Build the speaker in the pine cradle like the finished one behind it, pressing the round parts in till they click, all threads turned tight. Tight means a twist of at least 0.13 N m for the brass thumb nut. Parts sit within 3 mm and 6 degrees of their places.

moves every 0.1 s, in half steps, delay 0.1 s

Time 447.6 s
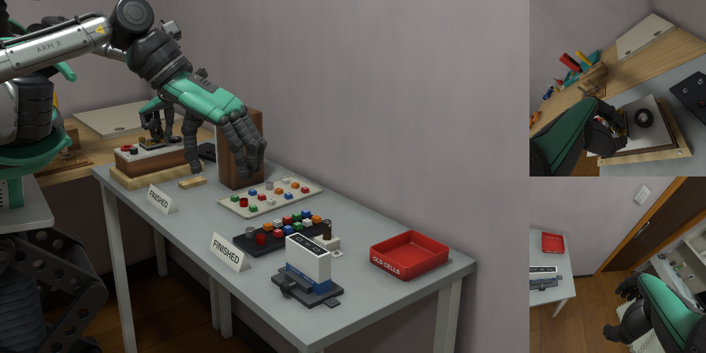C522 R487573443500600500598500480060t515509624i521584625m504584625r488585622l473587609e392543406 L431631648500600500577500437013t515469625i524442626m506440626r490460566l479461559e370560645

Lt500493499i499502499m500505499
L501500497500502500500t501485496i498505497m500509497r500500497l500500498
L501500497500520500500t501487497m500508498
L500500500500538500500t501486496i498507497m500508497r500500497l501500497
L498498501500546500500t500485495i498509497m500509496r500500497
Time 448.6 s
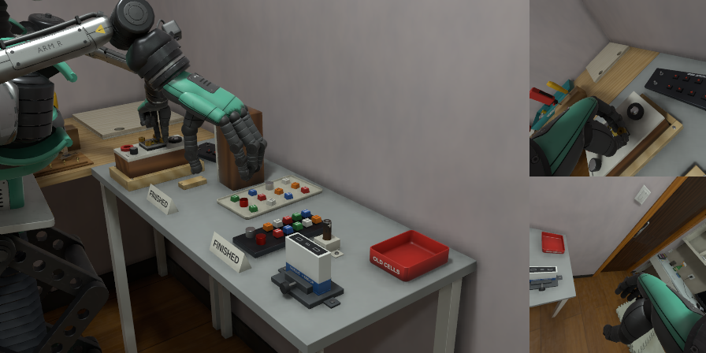C522 R487573443500600500598500480060t515509624i521584625m504584625r488585622l473587609e392543406 L431631648500600500535500406009t519466624i524442626m506443625r490460560l479460554e362558646

L500500500500546500500t494484494i498510496m499507497l500499498
L500498500500546500500l500499498
L500498500499548498500t494483494i498510496r499499499
L500498500499548498500t495481492i498512495m500507496l500499499
L500498500499546498500t495479492i498514495m500508496r499499499
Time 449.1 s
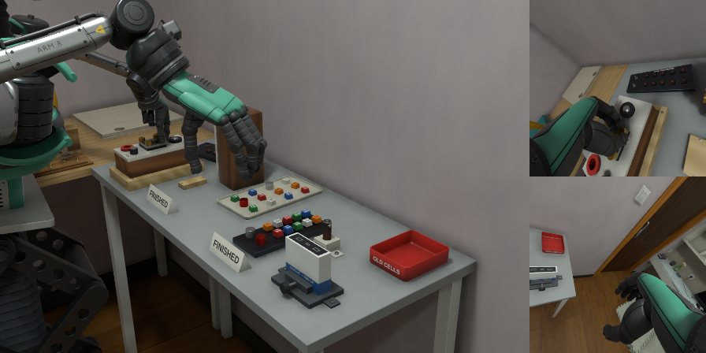C522 R487573443500600500598500480060t515509624i521584625m504584625r488585622l473587609e392543406 L431631648500600499491499400007t519465624i524441625m505445625r490459557l478459551e350559646

L500498500502546499500t494478491r500499499
L500498500502548499500r500498499
L500498500500544500500
L498498501499528498500
hold
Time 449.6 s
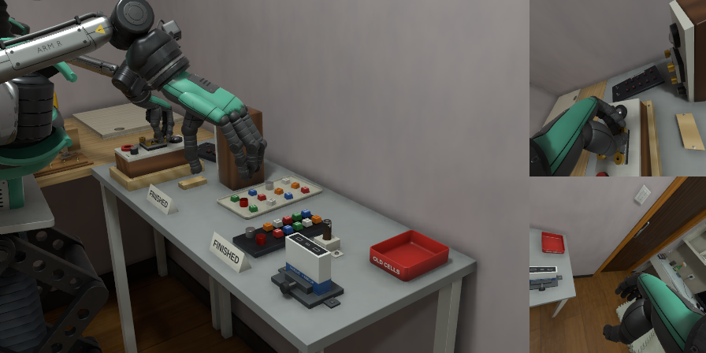C522 R487573443500600500598500480060t515509624i521584625m504584625r488585622l473587609e392543406 L431631648500600500453500412006t519464624i525441626m505445625r490457556l478458551e338560644

Lt492479491m501508495
L500498500
Lt494484494i497511496m500506497
Lt497494498i499504499m499502499
L500498500498502501500t500501500i500499500m499500500
Li500499500m500498500
